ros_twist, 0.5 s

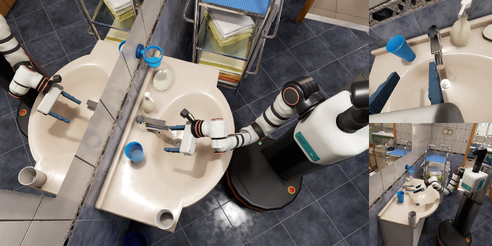R 499 -319 983, 62 -53 -58, -66 -75 -2, 80. Camera 621 3 1984, -17 -30 -94, -88 48 0

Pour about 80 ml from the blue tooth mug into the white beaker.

twist: {linear: {x: 0.161, y: -0.001, z: -0.046}, angular: {x: -0.11, y: -0.09, z: 0.22}}
gripper: {position: 0.096}
